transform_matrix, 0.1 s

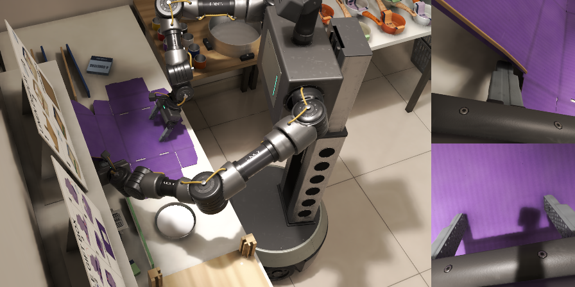R 513 -60 18, 47 12 -88, 26 -97 0, 104. L 715 126 61, 38 -75 -53, -91 -40 -8, 0. Base. Camera 580 1293 1675, -13 -60 -79, -99 14 6
right matrix: 0.847 0.259 0.465 0.513 0.227 -0.966 0.124 -0.060 0.482 0.000 -0.876 0.018; gripper: 0.104
left matrix: 0.155 -0.912 0.381 0.715 -0.518 -0.403 -0.754 0.126 0.841 -0.081 -0.535 0.061; gripper: 0.000
base: 0.000 0.000 0.000

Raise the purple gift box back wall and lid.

right matrix: 0.856 0.259 0.448 0.513 0.230 -0.966 0.120 -0.060 0.464 0.000 -0.886 0.003; gripper: 0.103
left matrix: 0.144 -0.940 0.310 0.684 -0.492 -0.340 -0.801 0.112 0.859 -0.037 -0.511 0.085
